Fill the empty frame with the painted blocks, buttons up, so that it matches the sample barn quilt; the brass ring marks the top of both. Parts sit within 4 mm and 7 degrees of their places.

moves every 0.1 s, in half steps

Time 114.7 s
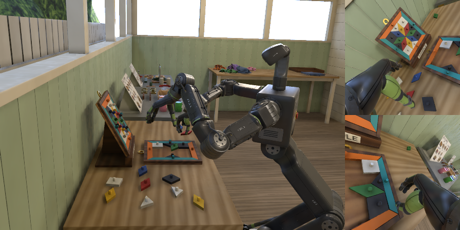C516 R522644678502600500426501567031t515524624i523570625m506570625r490540566l479539560e589585719 L493601580500600500590500457096t515512623i521394624m504394625r487393622l472396602e543602521

R508498537500494500500
R513496559498492501500
R515496577498488501500
R517498593498486501500e563498557
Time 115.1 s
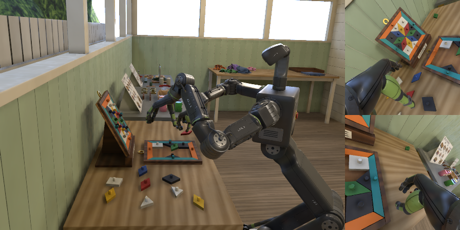C516 R524644692501600500421501561031t515524624i523570625m506570625r490540566l479539560e598585728 L493601580500600500590500456096t515512623i521394624m504394625r487393622l472396602e543603521

R521498601500486503500e569496555
R522496605500484503500e575498553
R520498604500484500500e574502546
R519498595500486500500e563502535
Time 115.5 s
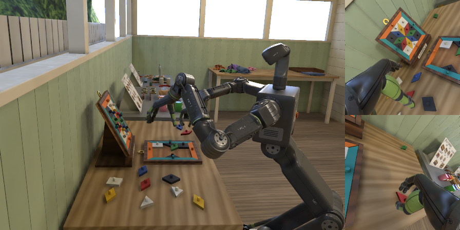C516 R527644712500600500415500553031t515524624i523570625m506570625r490540566l479539560e614584739 L493601580500600500590500457096t515512623i521394624m504394625r487393622l472396602e544602521

R516502579498488501500e553502525
R513514561498492501500e536508517
R510530545500494500500e523514510
R508532529
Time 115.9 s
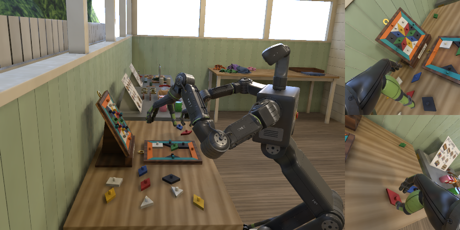C516 R529647726500600499411501546031t515524624i523570625m506570625r490540566l479539560e622586743 L493600580500600500590500456096t515512623i521394624m504394625r487393622l472396602e544602521

R506528518501498502500
R505518509
R502508503
R502502499
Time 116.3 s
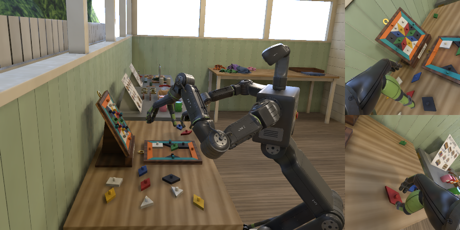C516 R530652728499600499411500545031t515524624i523570625m506570625r490540566l479539560e624588744 L493601580500600500590500456096t515512623i521394624m504394625r487393622l472396602e544602521

R502500499
hold
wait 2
R500506500497500500500t500505500i500496500m500495500
R497514500
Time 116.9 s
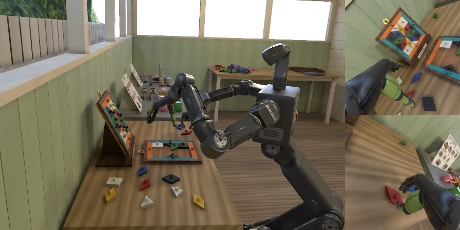C516 R530653728500600499411500546030t515525624i523569625m506569625r490540566l479539560e623588744 L493601580500600500590500457096t515512623i521394624m504394625r487393622l472396602e544602521

R497522500i500495500m500495500
R500524500t500504500i500495500m500495500
R503516500t500504500i500495500m500495500
R503506500i500495500m500495500
